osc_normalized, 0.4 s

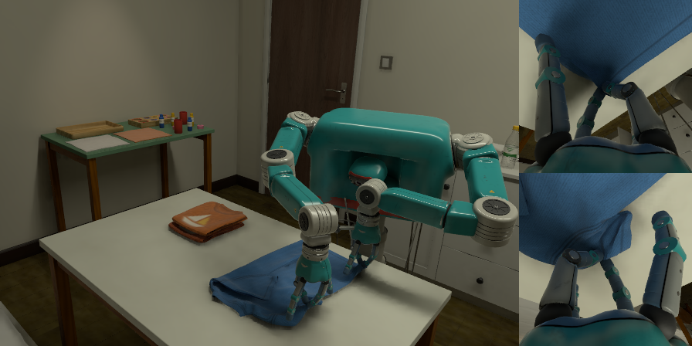R 587 -43 46, 3 0 -100, 37 93 2, 0, tips 0 -13 121, 76 0 122, 0 -1 123, -75 0 122. L 317 28 30, -1 -1 -100, -36 -93 2, 0, tips 0 3 122, 81 0 120, 0 -7 124, -75 0 122. Base. Camera 1397 164 655, -87 -37 -33, -41 91 3

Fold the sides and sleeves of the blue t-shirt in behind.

[-0.008, -0.043, 0.109, 0.031, -0.015, 0.000, 1.00, 0.000, 0.000, 0.000, 0.000, 0.000, 0.000, 0.000, 0.000, 0.000, 0.000, 0.000, 0.000, -0.013, -0.043, 0.043, 0.019, 0.000, 0.001, 1.00, 0.000, 0.000, 0.000, 0.000, 0.000, 0.000, 0.000, 0.000, 0.000, 0.000, 0.000, 0.000, 0.000, 0.000, 0.000]
